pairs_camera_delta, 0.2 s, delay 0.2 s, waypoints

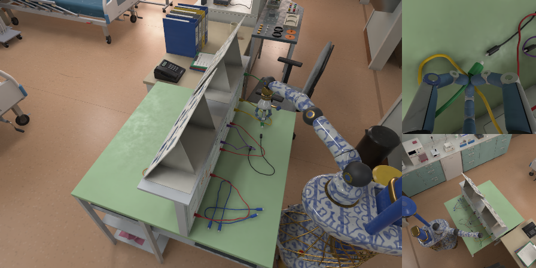R 385 -84 1580, -4 86 51, -94 15 -31, 6, tips 0 -10 133, 11 6 130, -8 6 134. Base. Camera 1185, 0 -66 -75

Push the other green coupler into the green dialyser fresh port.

position x=+28 y=-13 z=-32 rotation rx=+0.1 ry=-0.3 rz=-0.7 grip=-6 thumb thumb_x=+0 thumb_y=+15 thumb_z=-10 index index_x=-12 index_y=-7 index_z=-9 middle middle_x=+19 middle_y=-12 middle_z=-17 | base forward=+0 left=+0 turn_left=+0.0
